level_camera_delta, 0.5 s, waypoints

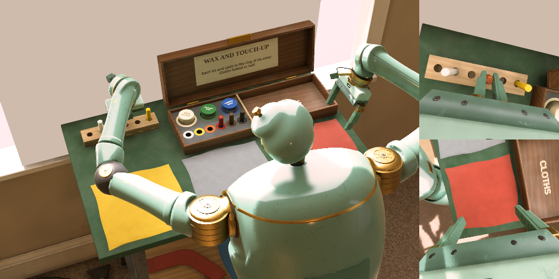R 375 1337 1407, -32 94 -11, -34 -1 94, 110. L -300 1412 1480, -15 91 39, 94 1 34, 14. Base. Camera 2272, -1 72 70, 100 2 0

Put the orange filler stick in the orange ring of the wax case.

L500463500500500500494 B500500500
